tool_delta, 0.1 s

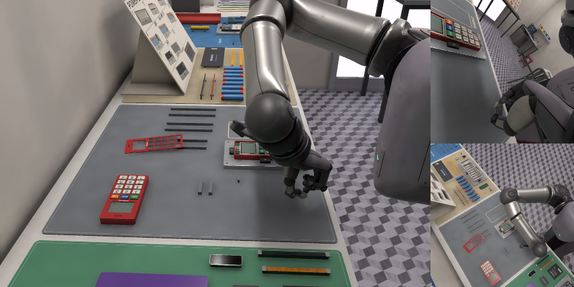R 151 435 568, -2 100 -3, 87 3 48, 2, tips 14 28 90, 15 48 92, 6 37 57, -8 34 51. Base. Camera 473, 0 50 87, 100 1 0

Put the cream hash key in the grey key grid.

R563539493507496527498t500504498i500497499m500500500r500501499 B500500500
